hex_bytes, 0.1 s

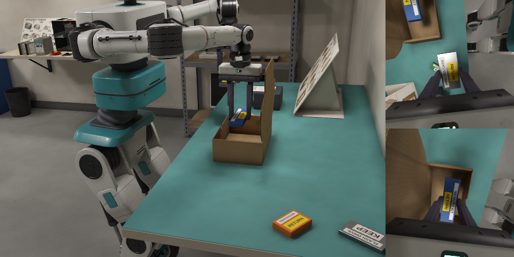R 132 457 1228, -1 100 0, -95 -1 31, 45. L 123 407 1492, 0 100 0, -96 0 29, 57. Base. Camera 1379, -2 38 93, 100 5 0

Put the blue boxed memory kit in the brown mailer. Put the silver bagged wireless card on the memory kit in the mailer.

7FA8017FB800800800ACC800800800800800800949800800800
